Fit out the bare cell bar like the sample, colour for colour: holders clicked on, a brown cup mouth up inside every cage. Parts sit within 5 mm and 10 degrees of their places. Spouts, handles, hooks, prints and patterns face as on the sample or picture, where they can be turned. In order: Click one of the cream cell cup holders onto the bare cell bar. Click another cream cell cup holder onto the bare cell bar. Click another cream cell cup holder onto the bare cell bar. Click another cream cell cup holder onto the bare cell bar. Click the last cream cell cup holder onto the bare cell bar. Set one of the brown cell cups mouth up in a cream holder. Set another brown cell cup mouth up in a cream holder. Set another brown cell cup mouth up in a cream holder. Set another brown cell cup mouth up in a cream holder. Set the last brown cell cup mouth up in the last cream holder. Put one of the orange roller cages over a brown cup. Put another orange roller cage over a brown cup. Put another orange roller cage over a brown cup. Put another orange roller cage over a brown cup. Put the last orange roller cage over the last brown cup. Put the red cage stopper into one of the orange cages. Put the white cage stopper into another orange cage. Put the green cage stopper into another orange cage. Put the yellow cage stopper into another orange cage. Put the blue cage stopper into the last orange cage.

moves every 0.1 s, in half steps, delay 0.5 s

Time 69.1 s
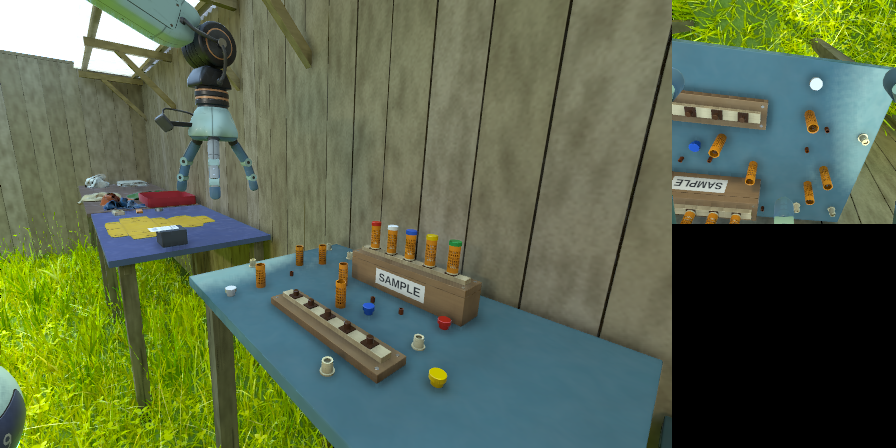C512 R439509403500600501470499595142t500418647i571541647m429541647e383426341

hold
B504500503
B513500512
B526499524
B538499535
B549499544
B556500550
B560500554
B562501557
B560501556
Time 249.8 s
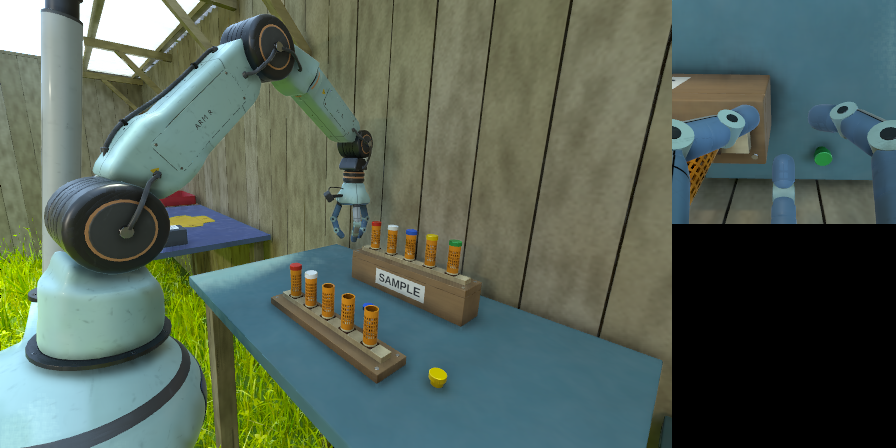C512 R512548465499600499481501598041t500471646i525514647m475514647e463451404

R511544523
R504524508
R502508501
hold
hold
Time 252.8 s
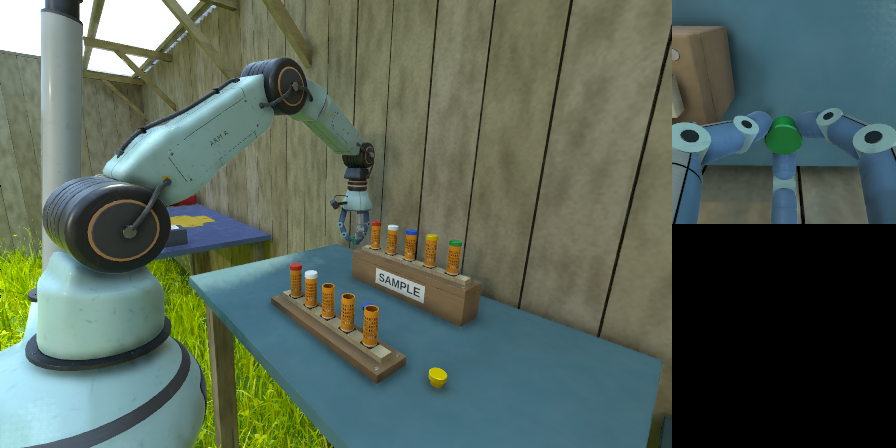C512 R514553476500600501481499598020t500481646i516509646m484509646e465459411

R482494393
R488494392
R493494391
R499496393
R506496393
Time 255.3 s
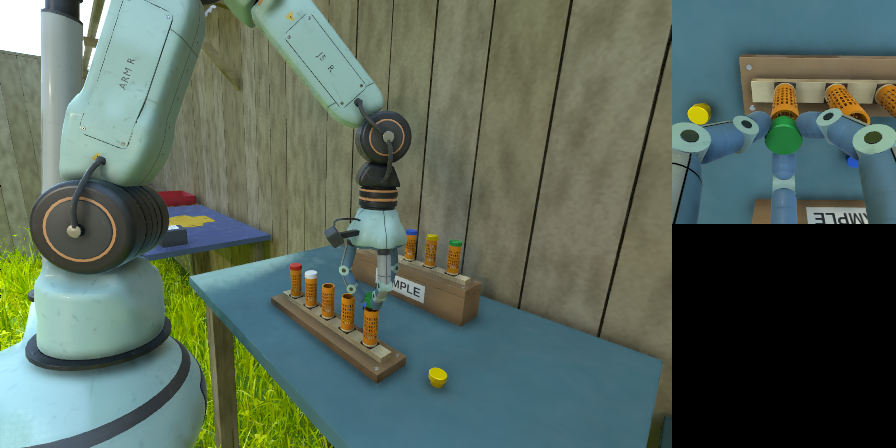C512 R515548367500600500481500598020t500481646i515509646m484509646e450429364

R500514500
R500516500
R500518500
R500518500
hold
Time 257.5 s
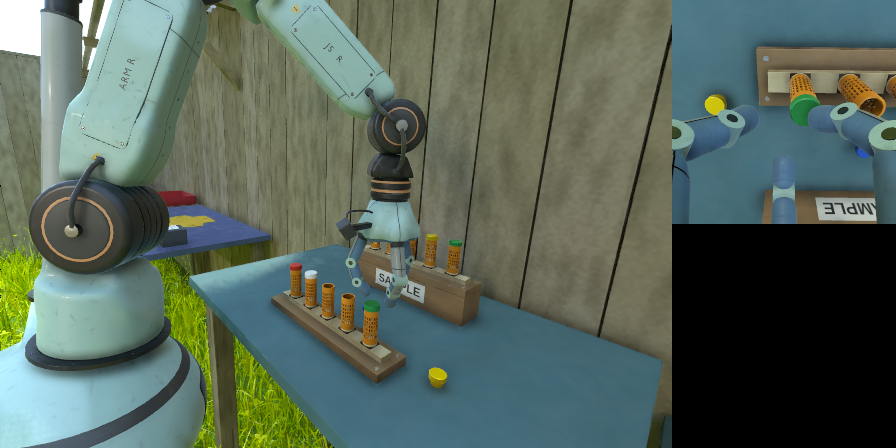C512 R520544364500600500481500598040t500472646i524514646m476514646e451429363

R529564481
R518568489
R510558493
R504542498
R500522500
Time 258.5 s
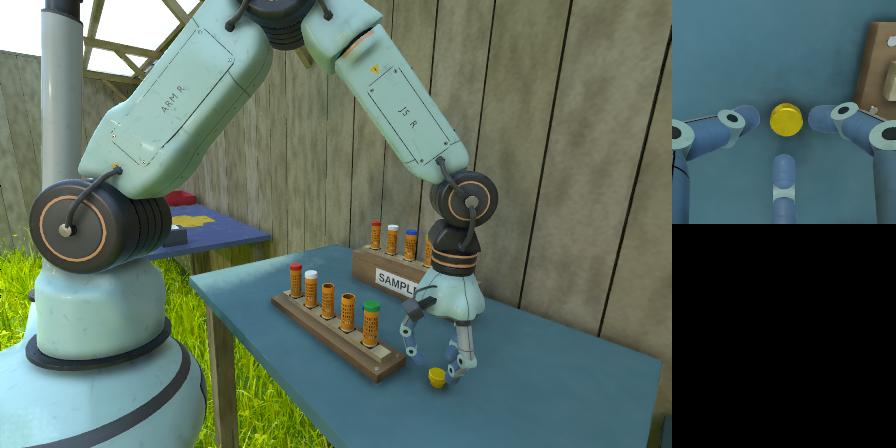C512 R540568351500600500481500598040t500472646i524515646m476514646e479444359

R500522503
R500514500t500504500i497498500m504498500
R500506500i497498500m504498500
Rt500504500i497498500m504498500
Rt500504500i497498500m504498500
Rt500504500i497498500m504498500
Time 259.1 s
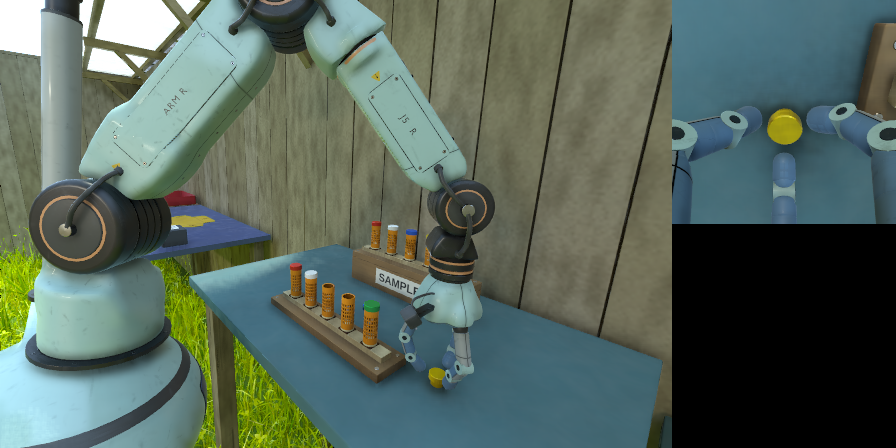C512 R540571352500600500481500598035t500474646i523513646m478513646e480446359

Rt500499500i497498500m504497500
Rt500503499i496497498m505497498
Rt500510496i488493494m512492493
Rt500517492i481489489m519489488
R500496500t500517491i480489488m520489487
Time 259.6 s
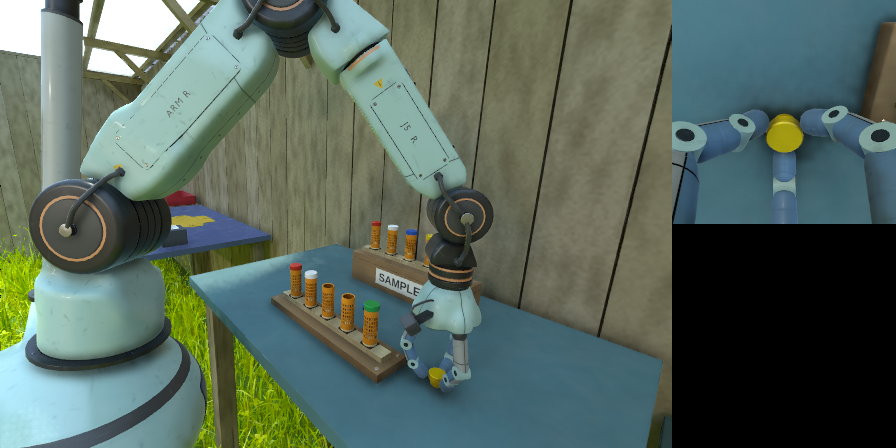C512 R540572352500600500481500598025t500479646i519511646m483510646e481446359

R499478502t500516492m519489488
R496454502
R490430507m518488488
R482416514
R473420523
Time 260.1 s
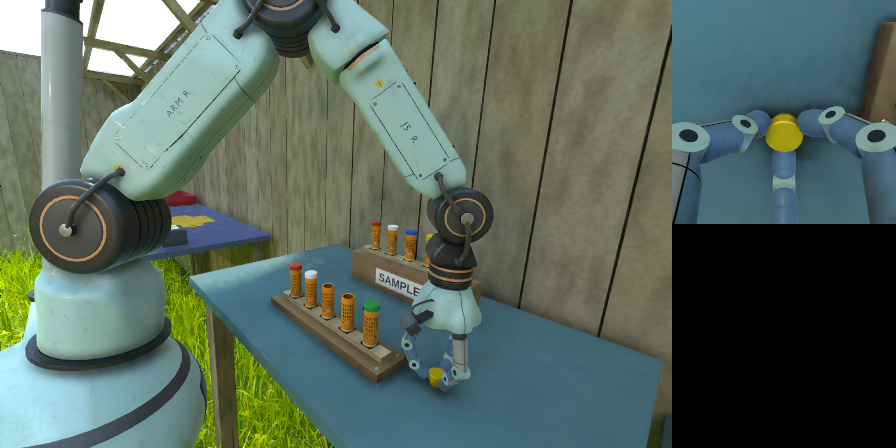C512 R540572352500600500481500598021t500481646i517510646m485509646e481446359

R464432528
R453440537
R441448546
R434458553
R430468558
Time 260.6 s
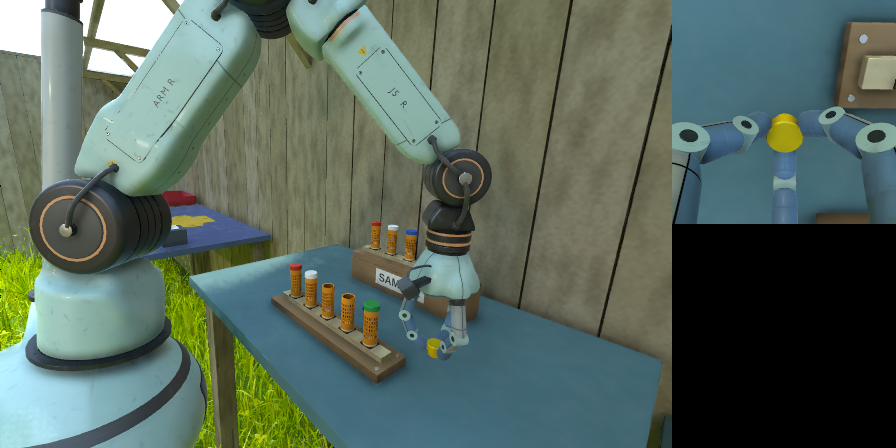C512 R537558354501600500481500598020t500482646i517510646m486509646e472439360

R430482555
R436494550
R448512541
R462528532
R479534519
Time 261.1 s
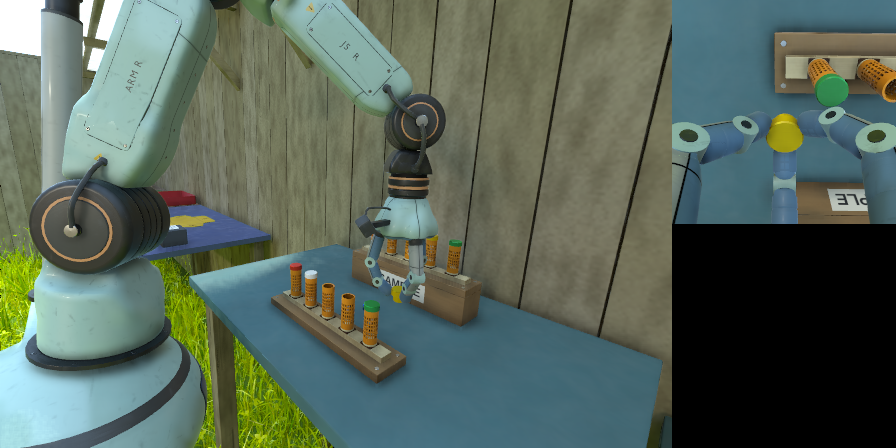C512 R523542365501600500481500598020t500482646i517510646m486509646e452430363

R489534509
R495522504
hold
hold
hold
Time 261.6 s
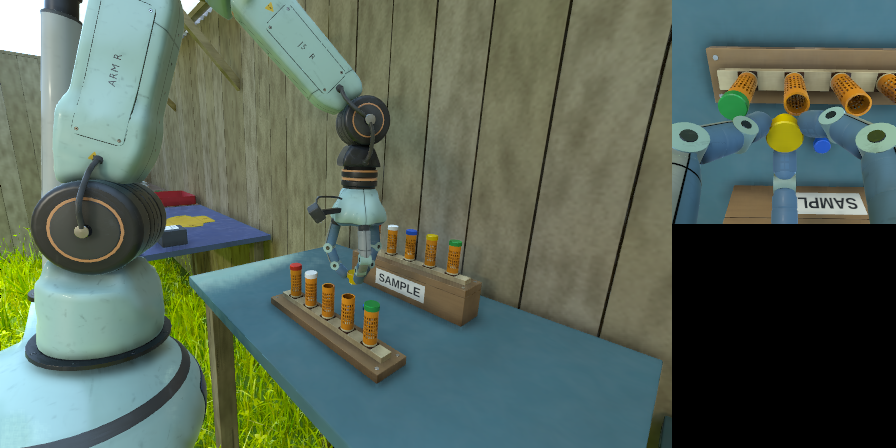C512 R507543377500600500481500598020t500482646i517510646m486509646e441426364

R501504498
R501510498
R501512498
R500510500m517488489
R500510500
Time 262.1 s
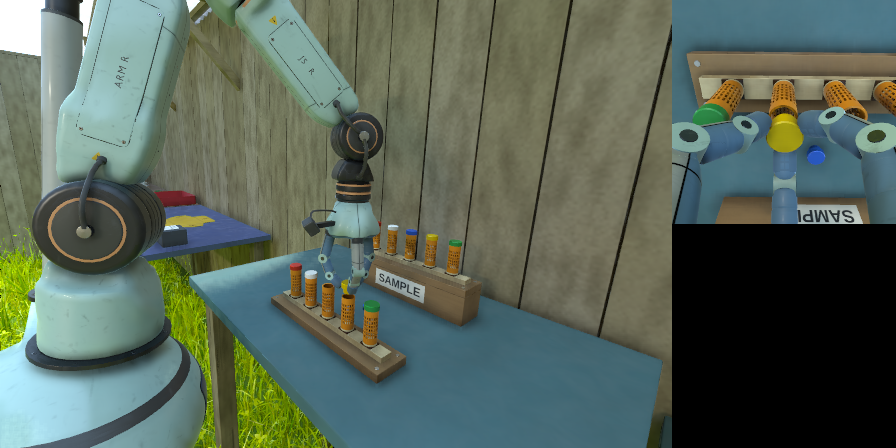C512 R506548379500600500481500598020t500482646i517510646m486509646e443427365

R500512500
R500516500
R500516500
R500516500
R500516500
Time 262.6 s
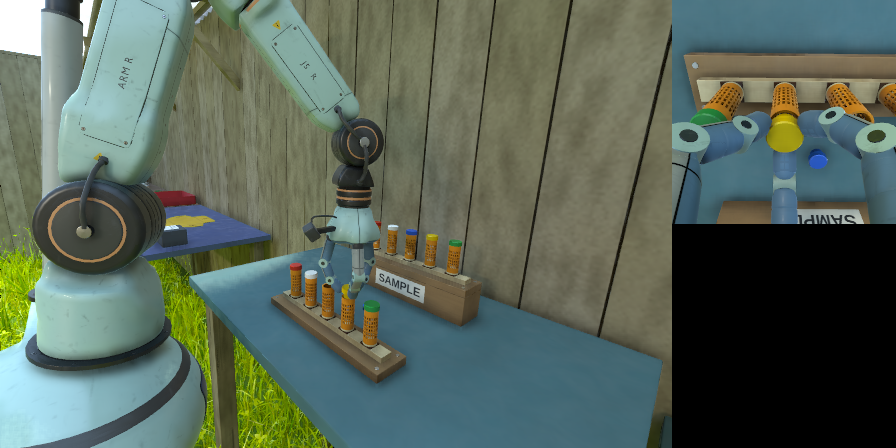C512 R506550378500600500481500598020t500482646i517510646m486509646e445428366

hold
Rm519489488
hold
hold
R500508500t500508497i490494496m510494495
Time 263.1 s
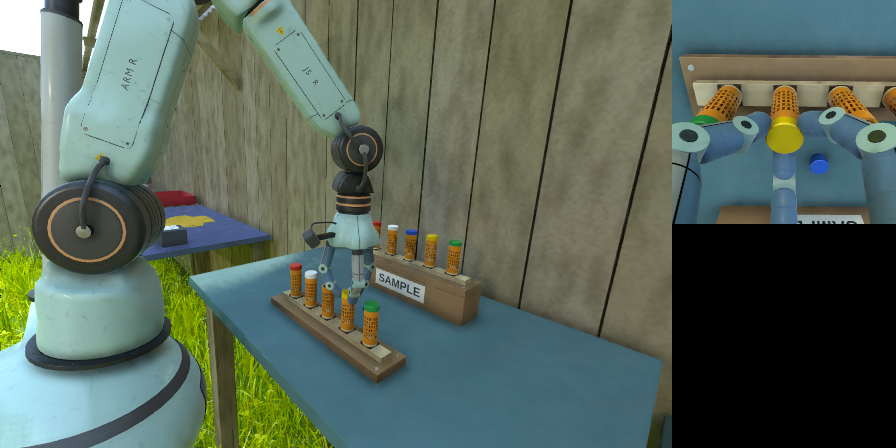C512 R506553378500600500481500598020t500482646i517510645m486508645e447428366

R500502500t500499500i499500500m500499500
R500502500t500498500i502501500m498501500
R500500500t500496500i503502500m497502500
R503484502t500493500i506503500m493504500
R510466507t500493501i507504501m492504501
R517470517i504502501
R529486528
R538508540
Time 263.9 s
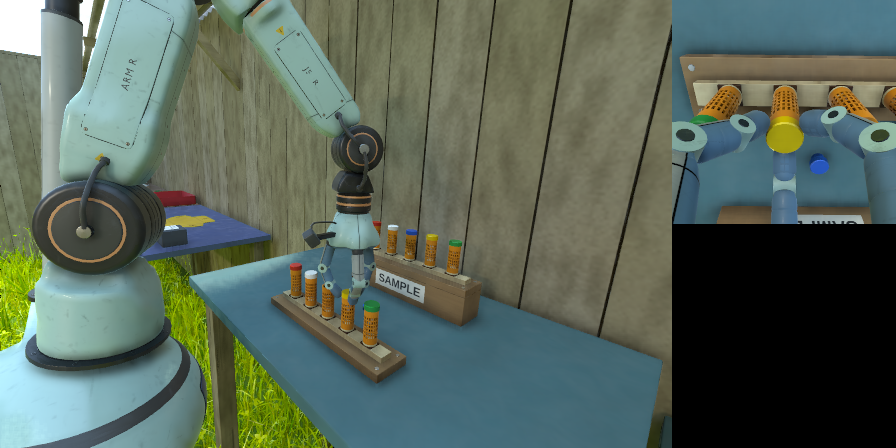C512 R506552378500600500481500598024t500479646i519511645m484510645e447428366

R538530550
R533546559
R528556567
R519562569
R511560563
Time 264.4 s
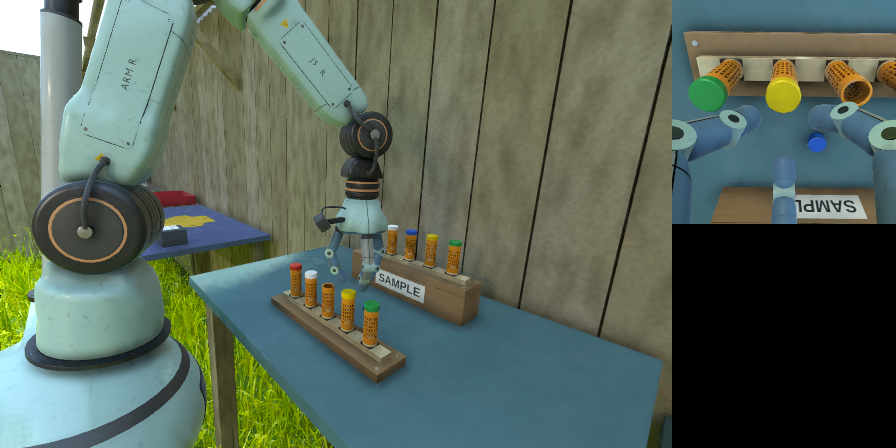C512 R511547383500600500481500598040t500472647i525514646m476514646e446428366

R504550542
R499538524
R500520510
R500506503
hold
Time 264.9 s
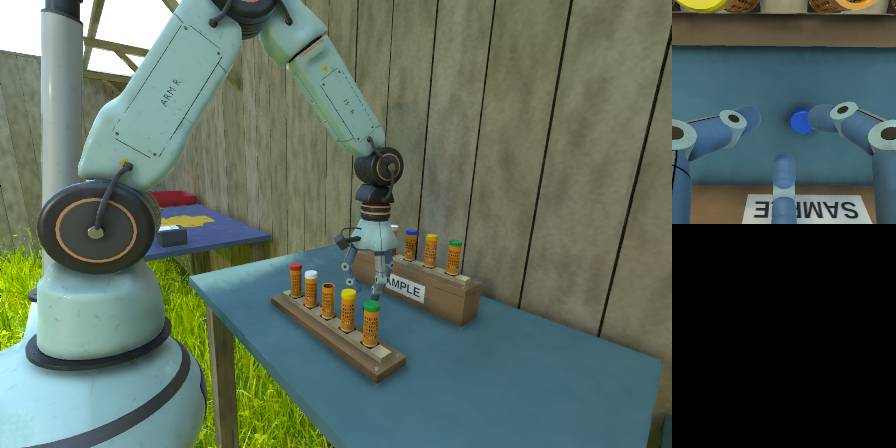C512 R518561400499600499481500598040t500472647i524514646m476514646e461436376

hold
R500514500t500505500i496498500m504498500
R500526500
R500524500t500505500i496498500m504498500
R500514500t500505500i496498500m504498500
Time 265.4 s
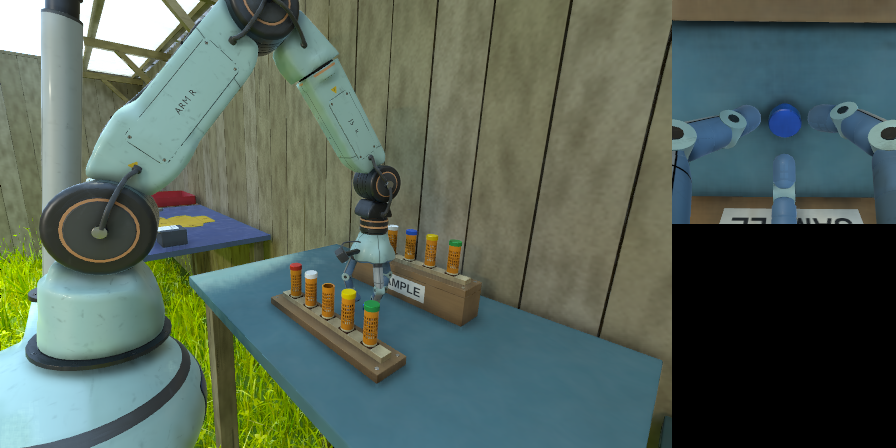C512 R519568405500600500481500598040t500472647i524514646m476514646e467441381

Rt500505500i496498500m504498500
R500502500t500505500i496498500m504498500
Rt500505500i496497500m504497500
Rt500503499i497498499m503498499
Rt500509495i489493494m511493494
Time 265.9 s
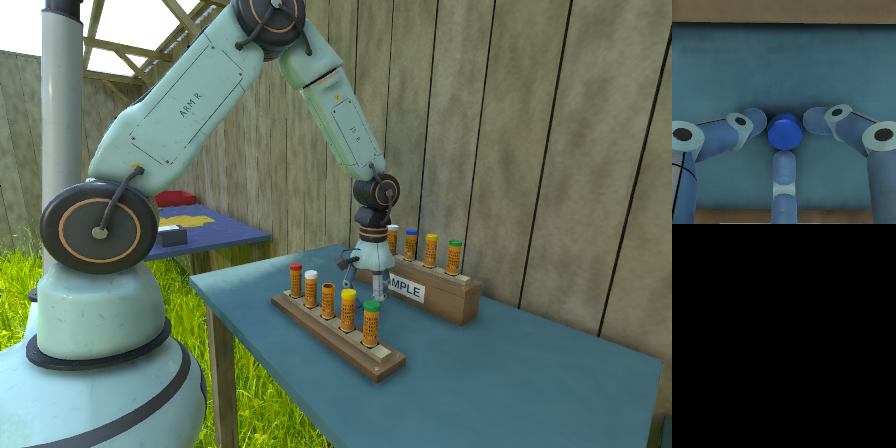C512 R519572405500600500481500598031t500477647i521512646m480512646e469443382

Rt500515492i481489489m519489489
Rt500517491i479488487m521488487
Rm520488488
R498496499
R497478498
R494458495
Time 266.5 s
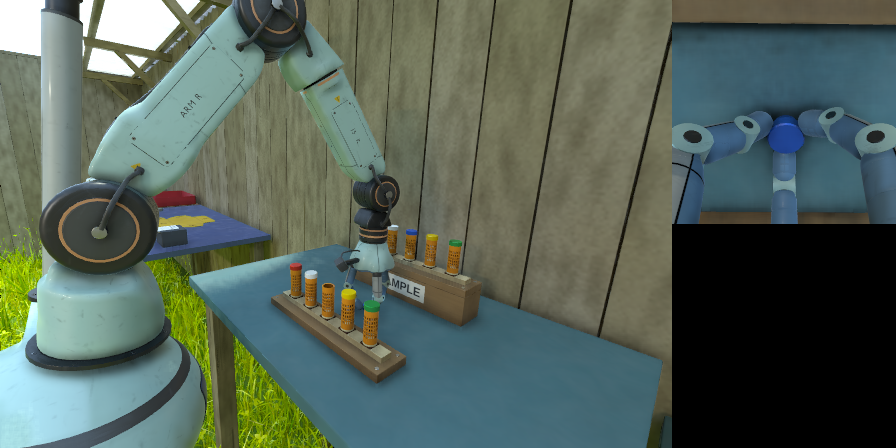C512 R519573405500600500481500598022t500482647i517510647m483510647e469443382

R485440489
R474430481
R460428470
R448432462
R442440457
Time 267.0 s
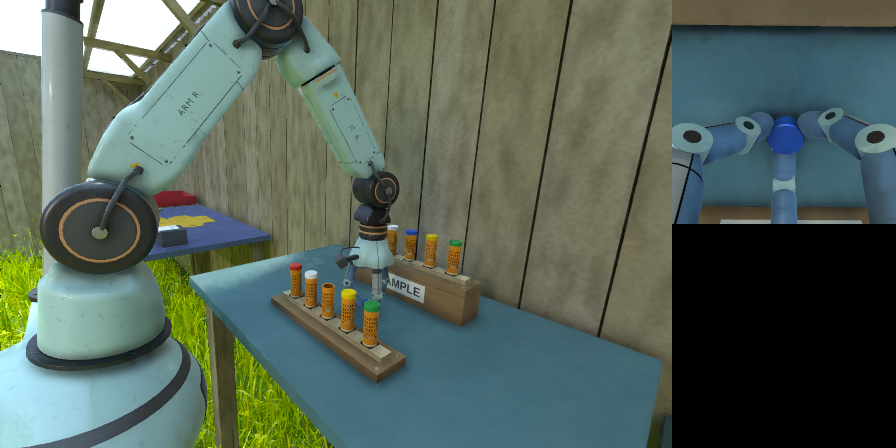C512 R518569405500600500481500598021t500483646i516510646m484509646e468442382

R440450456
R448468462i481487488m520489488
R458486469
R474506481
R487518491
